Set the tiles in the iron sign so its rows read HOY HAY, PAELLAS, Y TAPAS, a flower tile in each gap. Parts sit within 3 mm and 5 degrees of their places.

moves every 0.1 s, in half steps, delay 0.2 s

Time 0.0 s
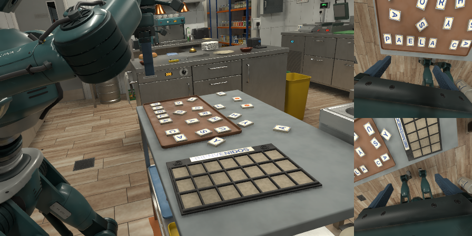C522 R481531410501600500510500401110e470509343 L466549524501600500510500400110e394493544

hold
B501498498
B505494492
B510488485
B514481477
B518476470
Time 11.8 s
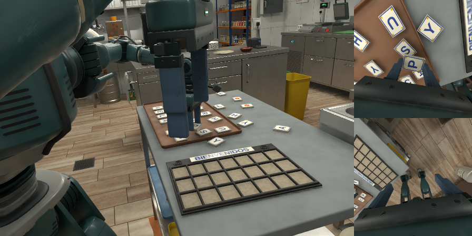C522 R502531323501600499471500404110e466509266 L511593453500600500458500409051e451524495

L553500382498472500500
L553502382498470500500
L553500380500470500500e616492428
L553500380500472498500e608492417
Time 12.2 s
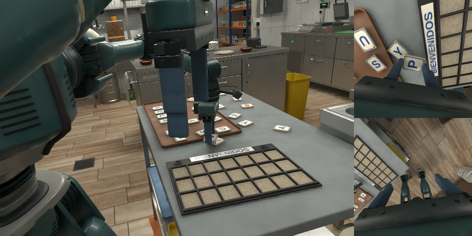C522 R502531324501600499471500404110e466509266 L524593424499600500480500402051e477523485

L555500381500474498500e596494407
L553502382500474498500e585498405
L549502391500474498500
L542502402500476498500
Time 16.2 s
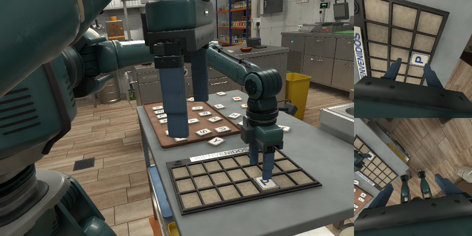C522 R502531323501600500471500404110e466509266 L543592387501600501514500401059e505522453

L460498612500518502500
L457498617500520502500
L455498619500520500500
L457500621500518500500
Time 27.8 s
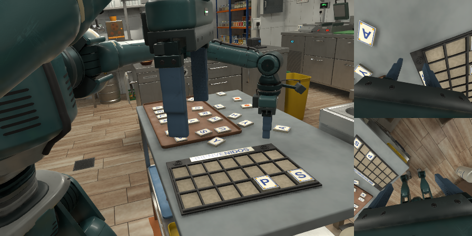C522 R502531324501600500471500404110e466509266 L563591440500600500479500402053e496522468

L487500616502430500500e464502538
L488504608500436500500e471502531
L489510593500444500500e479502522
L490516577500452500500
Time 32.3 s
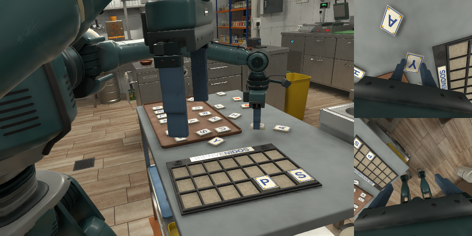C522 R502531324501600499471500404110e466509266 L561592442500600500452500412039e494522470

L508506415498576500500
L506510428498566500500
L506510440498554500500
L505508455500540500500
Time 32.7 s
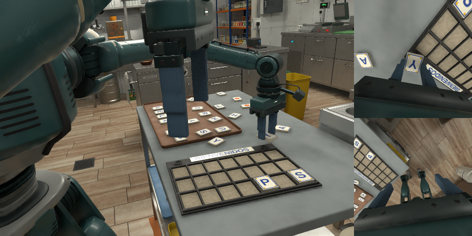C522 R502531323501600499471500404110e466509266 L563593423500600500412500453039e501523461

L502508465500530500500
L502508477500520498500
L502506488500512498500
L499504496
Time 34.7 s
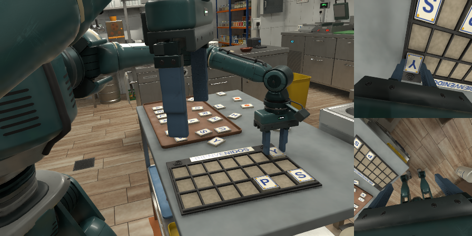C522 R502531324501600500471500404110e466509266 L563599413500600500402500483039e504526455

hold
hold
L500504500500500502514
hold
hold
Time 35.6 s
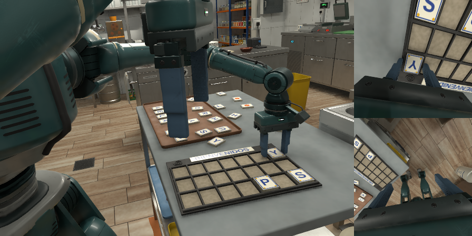C522 R502531323501600500471500404110e466509266 L563600413500600500402500483053e504526456

L499470516500506500500
L495470533500510500500
L493474554500516500500
L490482577500524500500
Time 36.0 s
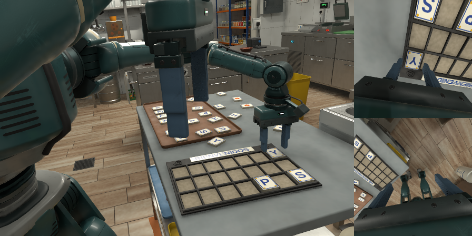C522 R502531323501600500471500404110e466509266 L563595416500600500401500485053e503524459

L488490595500532500500
L486496612500536500500e457496556
L484500622500540502500e454498552
L483500629500542502500e453500548
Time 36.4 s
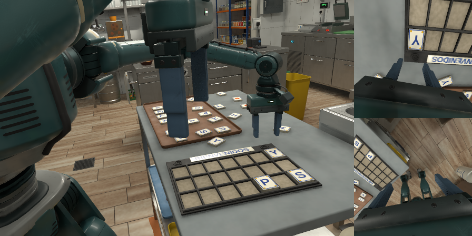C522 R502531323501600500471500404110e466509266 L561591436500600500400500508053e495523470

L485500628498542500500e457502544
L485498630500542500500e459500535
L483500629500542500500e464502528
L484502622500540500500e473504521
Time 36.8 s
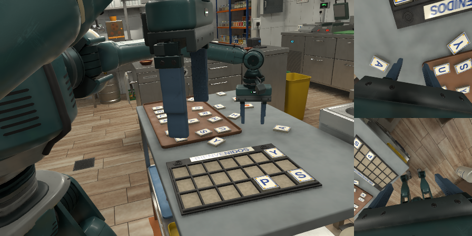C522 R502531323501600500471500404110e466509266 L558591460500600499406500534053e486523479

L487504614500536500500e482504513
L488508599502532500500
L489516583502528500500
L492518562500522500500
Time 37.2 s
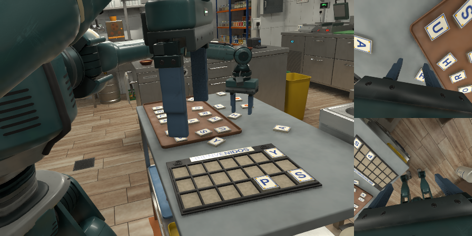C522 R502531324501600500471500404110e466509266 L555592485500600499419500558053e481524482

L493516546500516500500
L497512529502510500500
L499510516502506500500
L499508508
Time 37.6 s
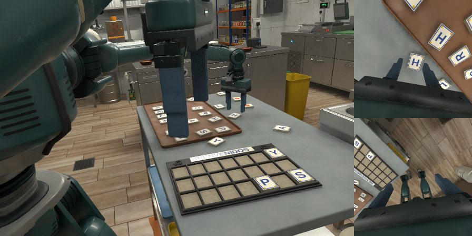C522 R502531324501600500471500404110e466509266 L554595497499600499428500569053e482526482

hold
hold
hold
hold
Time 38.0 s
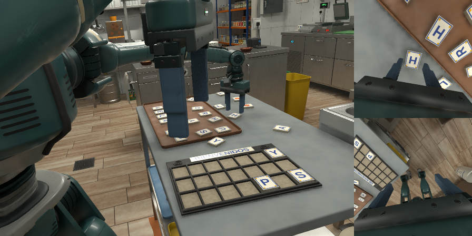C522 R502531323501600500471500404110e466509266 L554597499500600500429500571053e482526481

hold
L500510498
L500518498
L500520498
L502518500
L502514500
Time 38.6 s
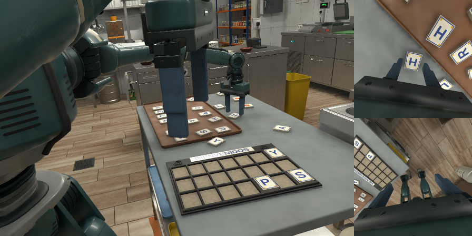C522 R502531323501600500471500404110e466509266 L554600498500600500429500571053e483527481

L500510500
hold
hold
hold
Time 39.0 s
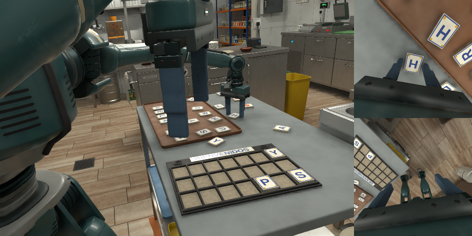C522 R502531323501600500471500404110e466509266 L554602498500600500429500571053e483528480

L500500500500500500460
L500500500500500500460
L500500500500500500460
L500500500500500500460
hold
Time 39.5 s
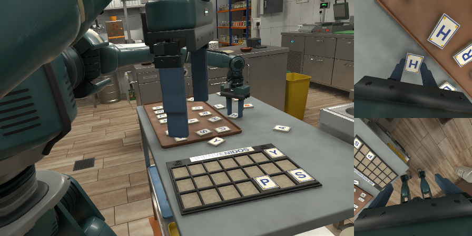C522 R502531323501600500471500404110e466509266 L554602498500600500429500571039e483528480

hold
L500494500
L500482500
L499470494500498500500
L497464482500494500500
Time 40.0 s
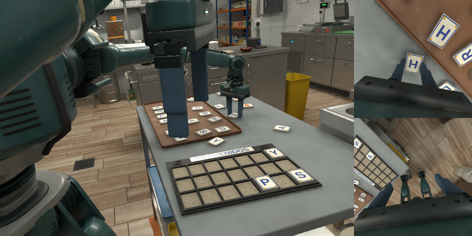C522 R502531324501600500471500404110e466509266 L554600498500600500429500571039e483527481

L496466464500490500500
L492472442500484500500
L489480421500476500500
L486490401498468500500
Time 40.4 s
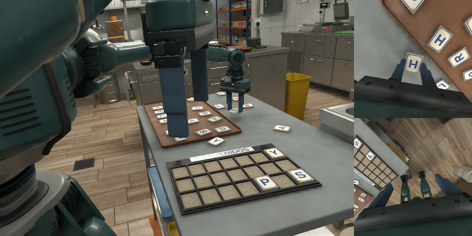C522 R502531323501600500471500404110e466509266 L553593491500600500424500565039e479525484

L485496383498464500500e495492505
L483500371498460500500e504492499
L483500363500458500500e515496493
L482500365500458500500e524500486
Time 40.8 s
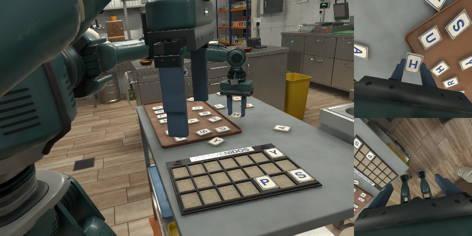C522 R502531324501600500471500404110e466509266 L549592468500600500410500544039e477523485

L481500363500458500500e535498478
L482500365498458500500e542496473
L482502369498458500500e547498464
L482502381498462502500e548498458
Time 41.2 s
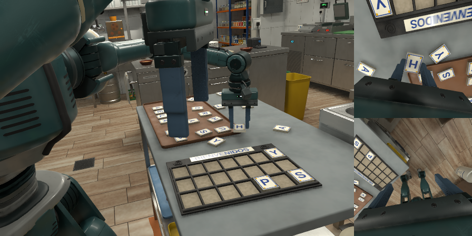C522 R502531324501600499471500404110e466509266 L545592439501600501401501515039e483523480

L485506397500468502500e544498460
L488510415500474500500e538500461
L491514435500478500500
L494514452500484500500
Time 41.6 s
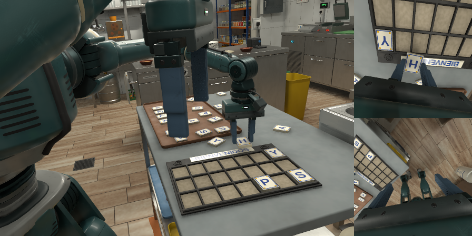C522 R502531323501600499471500404110e466509266 L542593417500600501400500492039e493522472

L497510468498490500500
L497506482498494500500
L499504492
hold
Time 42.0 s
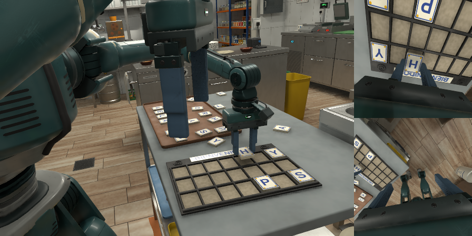C522 R502531323501600500471500404110e466509266 L541595410500600500401500483039e496523468

hold
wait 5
L500508502502500498500
L498514502501500496500
L498514500
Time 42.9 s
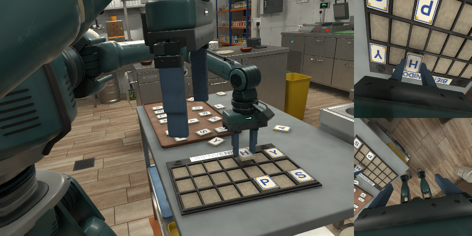C522 R502531323501600500471500404110e466509266 L541595409500600500402500483039e496524468

L500510500
L500510500
L500510500
L500508500
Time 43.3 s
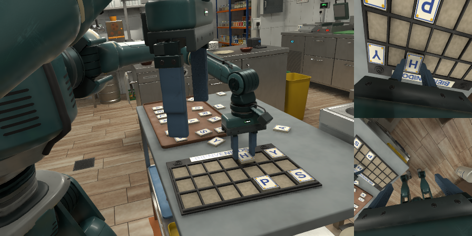C522 R502531323501600500471500404110e466509266 L540599410502600501402502483039e496525468

L500506500
hold
hold
L500502500500500500525
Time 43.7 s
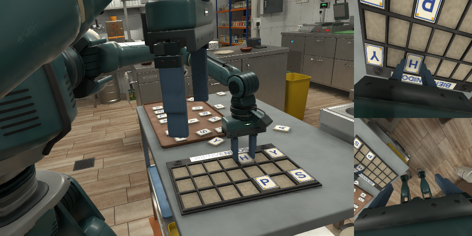C522 R502531323501600500471500404110e466509266 L540600410502600500402502483039e496525468

hold
hold
hold
hold
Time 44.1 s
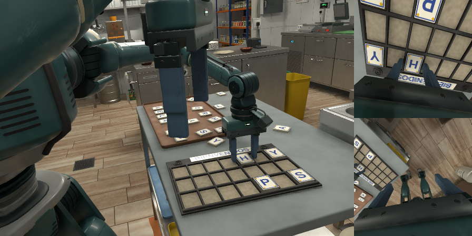C522 R502531323501600500471500404110e466509266 L540600410501600500402501483059e496525468

hold
L500494500
L500482500
L497472509500494500500
L490470524500488500500
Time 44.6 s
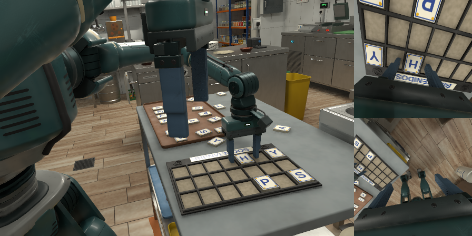C522 R502531323501600500471500404110e466509266 L540599410502600500402502483064e496525468

L478470550500476500500
L465476581500462502500
L456486601500452502500
L453500605500450502500
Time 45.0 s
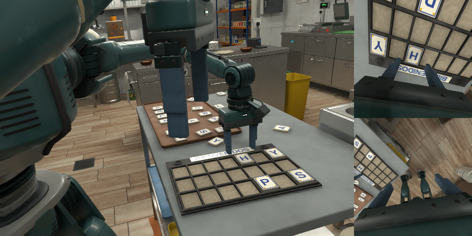C522 R502531323501600500471500404110e466509266 L537593417502600501405502470064e488523476

L459512592500456500500
L469520570500466500500
L479520546500478502500
L488514526500488502500
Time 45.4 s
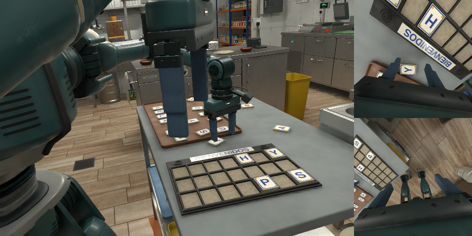C522 R502531324501600500471500404110e466509266 L529594437501600500420501440064e472524488

L494508513500494500500
hold
hold
hold
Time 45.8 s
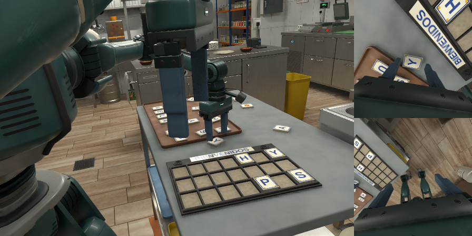C522 R502531323501600500471500404110e466509266 L526596443501600500425501434064e469524489

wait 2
L502510500500500502500
L502520500
L500522500
L500518502
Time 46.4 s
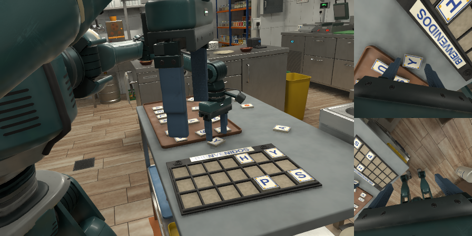C522 R502531323501600500471500404110e466509266 L526598442500600500425500434064e470524489

L500514502
L500510500
hold
hold
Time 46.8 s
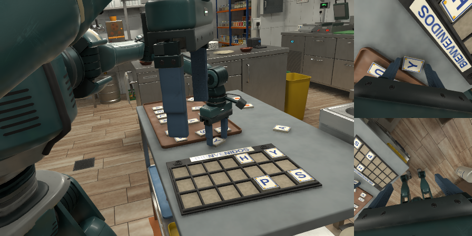C522 R502531323501600500471500404110e466509266 L526601443500600500425500434064e471525488

L500500500
hold
L500500500500500500460
L500500500500500500460
L500500500500500500460
L500500500500500500460
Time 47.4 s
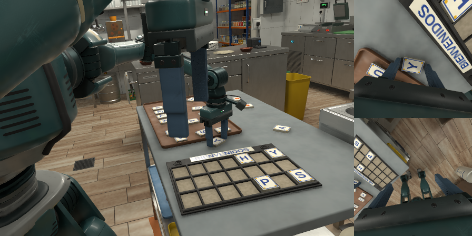C522 R502531323501600500471500404110e466509266 L526602443500600500425500434056e471525488

L500498500500500500490
L500488500500500500490
L500474498500498500490
L498466490500492500500
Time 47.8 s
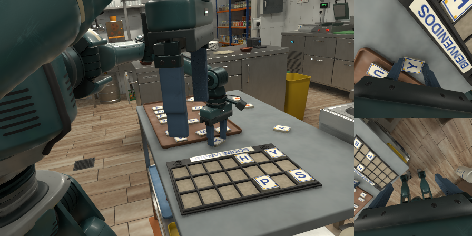C522 R502531323501600500471500404110e466509266 L526601443500600500425500434051e471525488

L497464480500484500500
L494468463500472500500
L489476445500458500500
Re500502500 L486486427500444500500e537492480
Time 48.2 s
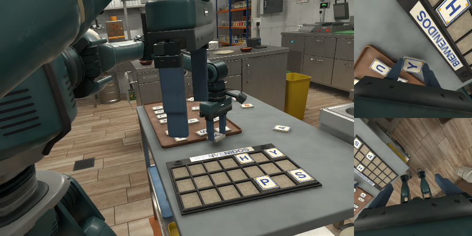C522 R502531324501600500471500404110e466509266 L526594440500600500431500428051e471524488

L484494414500432500500e548490472
L483498410500428498500
L482504414500430500500
L484510426500440500500
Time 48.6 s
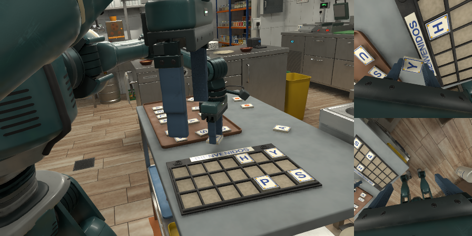C522 R502531323501600499471500404110e466509266 L523592424500600500467501406051e480523483

L488512437500450500500
L490512455500464498500
L493510469500474498500
L495508481500484500500
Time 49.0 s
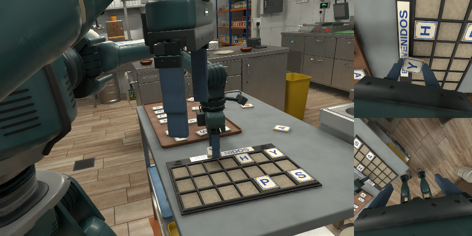C522 R502531323501600499471500404110e466509266 L519594409501600501507501400051e489524475

L498506490500492500500
L501504496
L500502500498498500500
L500500500
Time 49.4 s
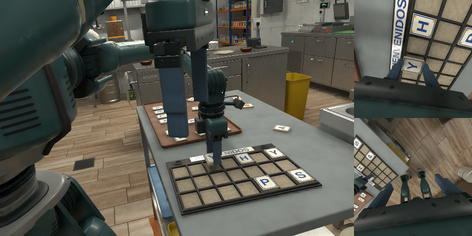C522 R502531323501600500471500404110e466509266 L519595406501600501517501401051e491524474

L500500500500500500500
hold
hold
hold
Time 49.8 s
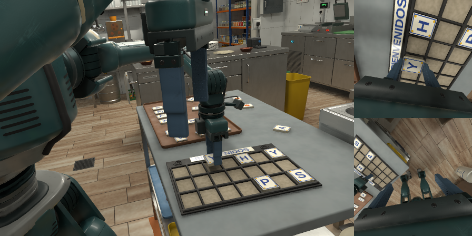C522 R502531324501600500471500404110e466509266 L519596406501600500518500402051e491525474

L500506498
L499514496
L500516498
L498512500500502500500
L498508500
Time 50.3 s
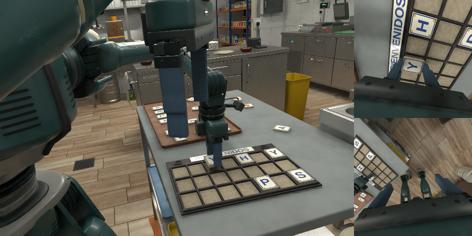C522 R502531323501600500471500404110e466509266 L519597405501600500517500402051e492525473

L500508500
L500508500
L500506500
hold
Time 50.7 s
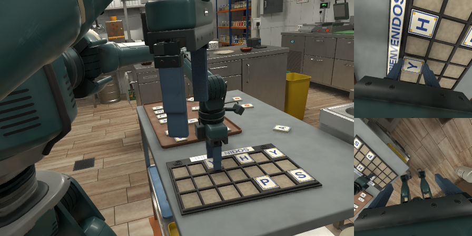C522 R502531323501600500471500404110e466509266 L518600405501600501517500401051e492526473

hold
hold
L500500500500500500515
L500500500500500500508
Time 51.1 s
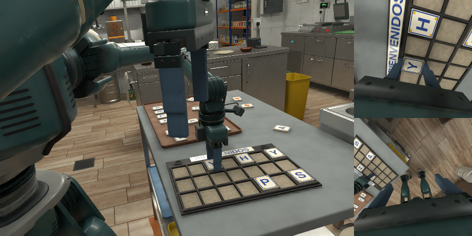C522 R502531323501600500471500404110e466509266 L518600405501600500517500401051e492526473

hold
hold
L500494500
L500484500
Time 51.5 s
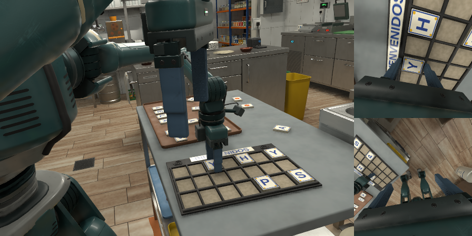C522 R502531323501600500471500404110e466509266 L518600405501600501517500401059e492526473

L499474506e495486505
L494468515
L487470533500498500500
L480474552
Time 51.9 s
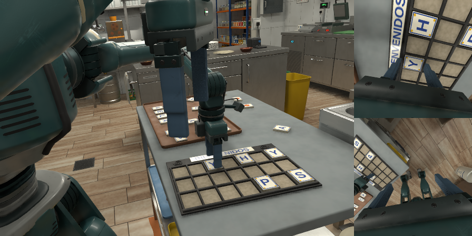C522 R502531323501600500471500404110e466509266 L518595406501600501517500401059e490524474

L471482572500498500500
L464490591
L459494608500496500500
L453498617
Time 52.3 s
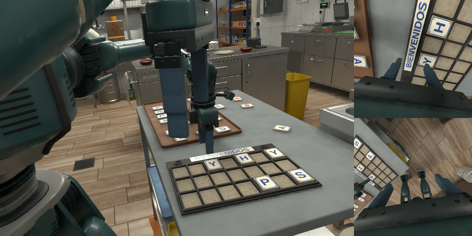C522 R502531323501600500471500404110e466509266 L511591424501600500518500402059e476523486

L451500622500496502500e359508544
L452500624500496502500e355512532
L452500626500496502500
L450500626502496500500
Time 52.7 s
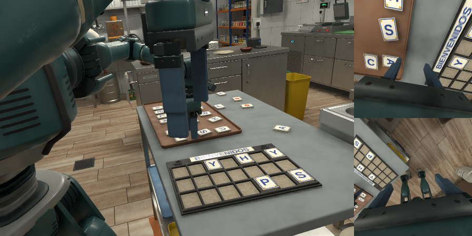C522 R502531323501600500471500404110e466510266 L503591446501600500521500402059e447525496

L450500626502496500500
L452500626e398504485
L452498626500496502500e412506482
L452500626e430502481
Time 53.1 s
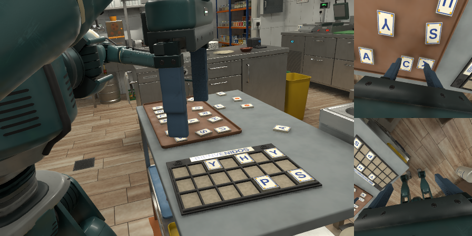C522 R502531323501600500471500404110e466509266 L493591473501600500523500403059e421525495

L453500621502496502500
L458502610
L463508595
L470512578500498500500
